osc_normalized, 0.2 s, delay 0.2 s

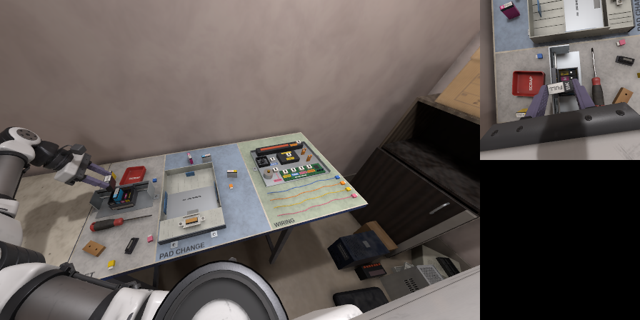R 737 362 143, 6 -45 -89, -99 -13 0, 47. Base. Camera 249 -21 604, 69 -18 -70, -26 -97 0

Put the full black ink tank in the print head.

[-0.014, 0.011, -0.021, -0.017, -0.002, -0.022, 0.33, 0.000, 0.000, 0.000]
